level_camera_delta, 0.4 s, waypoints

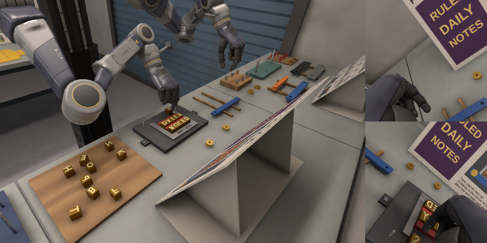R -32 393 645, 0 100 0, 74 0 -67, 14, tips 15 26 124, 15 68 125, 7 42 71, -10 41 63, -22 40 57. L 180 282 745, 0 100 0, -74 0 67, 10, tips 15 -29 124, 15 -65 125, 6 -43 74, -10 -40 66, -21 -39 60. Base. Camera 1305, 3 59 81, 100 -5 0

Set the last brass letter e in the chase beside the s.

R461484452499455499501t500500500i500499500m499500502r500500503l501500502 L499500499t500501500i500500500m500500500r500500499l500500500 B500500500
